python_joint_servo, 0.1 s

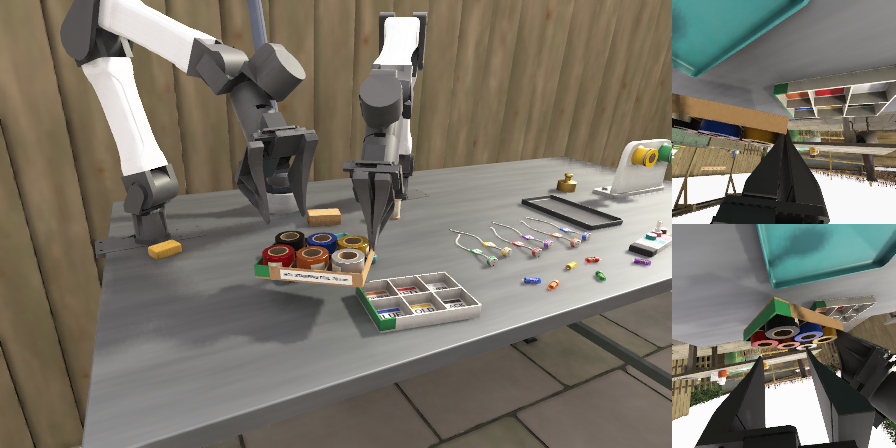R joints 39 -16 128 26 115 28, 348 -139 121, 74 4 -67, -3 100 4, 55. L joints 42 21 96 19 91 -2, 431 -32 82, 52 -46 -72, 69 72 4, 1. Camera 894 -368 335, -80 47 -37, 50 87 2
right.servo_j([0.676, -0.287, 2.239, 0.453, 2.015, 0.492])
right.gripper.move(0.055)
left.servo_j([0.737, 0.375, 1.682, 0.323, 1.581, -0.043])
left.gripper.move(0.001)

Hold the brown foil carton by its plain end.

right.servo_j([0.676, -0.287, 2.239, 0.448, 2.018, 0.494])
left.servo_j([0.737, 0.374, 1.682, 0.321, 1.580, -0.044])
left.gripper.move(0.000)
